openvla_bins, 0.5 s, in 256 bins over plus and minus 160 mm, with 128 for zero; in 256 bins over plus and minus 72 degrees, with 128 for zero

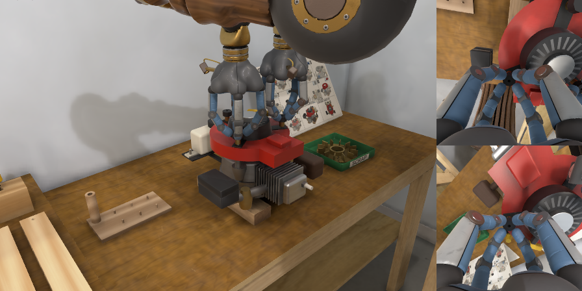R 178 -92 1019, 4 89 45, -72 -29 63, 23, tips 0 -22 177, 22 0 178, 0 22 178, -22 -1 178. L 49 -40 931, 5 89 45, -1 -45 89, 24, tips 0 22 178, 22 1 178, 1 -22 178, -22 0 178. Base. Camera 1373, -4 -89 -45

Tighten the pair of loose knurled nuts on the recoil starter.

128 126 128 124 51 90 43 128 124 129 131 128 128 128 131 128 123 128 130 128 126 127 125 51 89 43 128 132 129 132 128 129 128 124 129 124 128 129 128 128 128
